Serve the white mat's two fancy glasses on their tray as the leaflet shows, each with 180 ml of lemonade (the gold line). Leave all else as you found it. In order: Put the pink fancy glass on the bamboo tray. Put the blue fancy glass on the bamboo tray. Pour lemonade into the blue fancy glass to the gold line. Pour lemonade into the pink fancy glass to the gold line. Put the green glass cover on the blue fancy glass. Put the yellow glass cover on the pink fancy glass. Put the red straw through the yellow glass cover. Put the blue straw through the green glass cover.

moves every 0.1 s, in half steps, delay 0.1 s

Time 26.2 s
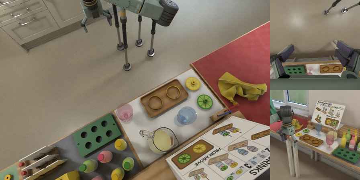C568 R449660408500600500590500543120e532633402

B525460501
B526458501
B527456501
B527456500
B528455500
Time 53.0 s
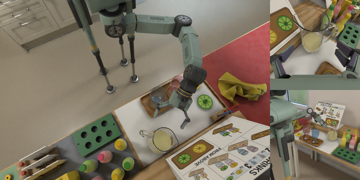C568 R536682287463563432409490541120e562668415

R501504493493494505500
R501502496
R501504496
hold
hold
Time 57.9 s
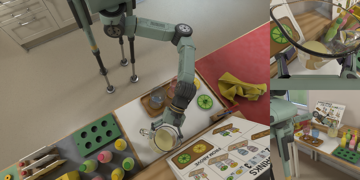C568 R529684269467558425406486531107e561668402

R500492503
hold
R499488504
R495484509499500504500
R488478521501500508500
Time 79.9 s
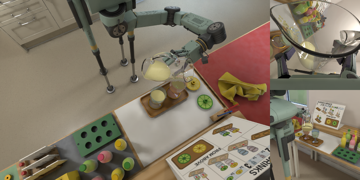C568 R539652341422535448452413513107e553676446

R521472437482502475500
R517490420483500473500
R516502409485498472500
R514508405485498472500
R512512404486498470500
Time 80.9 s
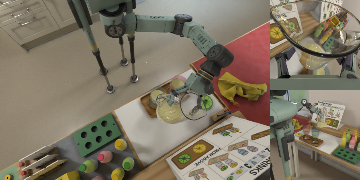C568 R544658295449556434414461533107e562664416

R469564428491500480500
R463570435491500482500
R459570440493500484500
R458572444493498486500
R460572451495498488500
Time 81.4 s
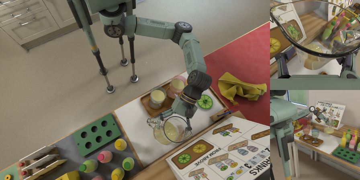C568 R535676276461559429408481535107e561668406

R473566467496500492500
R484560482498500496500
R495546493498500499500
R497528500
R499516504
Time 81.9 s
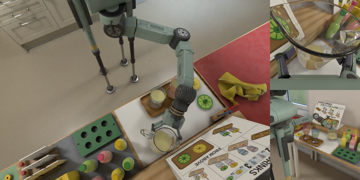C568 R530693268465559427407488535107e560675401

R502510504
R502504504
R500498503500500500500
hold
hold
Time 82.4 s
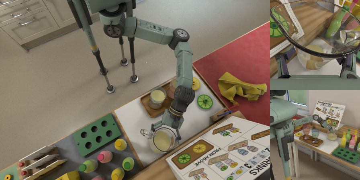C568 R530695269465558427407488535107e559677402

R500502500500500497512
hold
hold
hold
hold
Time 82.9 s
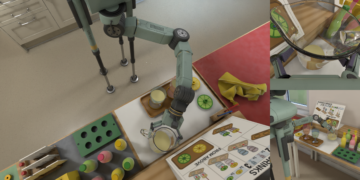C568 R530695269466559427407489535120e559677402

hold
R502498504
R505490512
R512478526
R521466543
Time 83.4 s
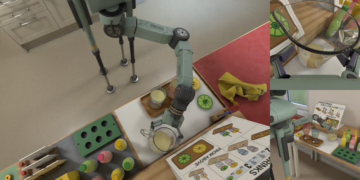C568 R531694271466559427407489535119e560677403

R528458554
R533454561503498500500
R537466556508496499500
R546486548515492497500
R553508539523490498500
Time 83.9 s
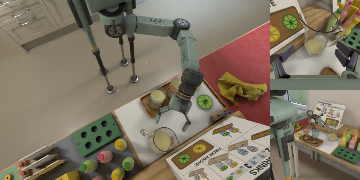C568 R539685285468562428406489532119e561672415

R566520539529486496500
R569524542532484496500
R571524543534482494500
R577526545534482494500
R577526545534482494500
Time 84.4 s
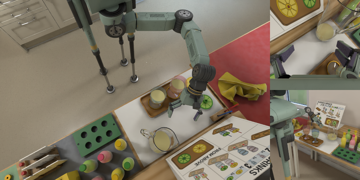C568 R557690296480580444402486515119e562661419

R578524547534482494500
R578524549534482494500
R582524552535482492500
R582524552535482492500
R582524552534482494500
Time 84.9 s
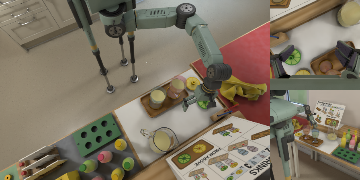C568 R578697309491594468401489495119e562650417

R585524555534482494500
R582522552532482493500
R574520548529484493500
R553516536522490495500
R533510522514492496500
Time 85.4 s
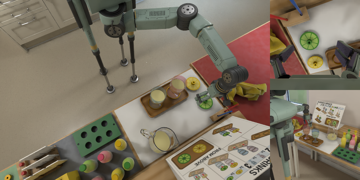C568 R599703323498600495403497478119e562644409

R516504508508496496500
R509502505
hold
R502500501
R502500501
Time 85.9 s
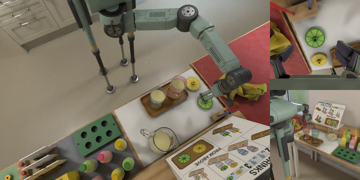C568 R602704325500600500403500475119e561644406

hold
hold
hold
hold
R500508500500500500460
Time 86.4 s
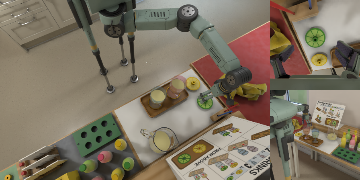C568 R603704326500600500403500475119e561644406

R500518500500500500460
R500532500500500500460
R498546499500500500460
R498554499500500500460
R500550500500500500460
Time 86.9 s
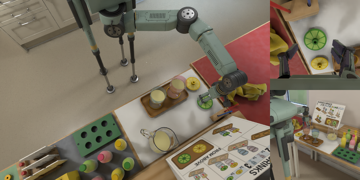C568 R602712325500600500403500475097e562647406

R500538500500500500460
R500524500500500500460
R500510500500500500468
hold
hold
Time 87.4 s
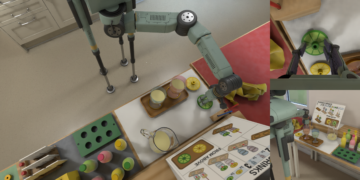C568 R602719325500600500403500475051e562651406

hold
R500500500500500500470
hold
hold
hold
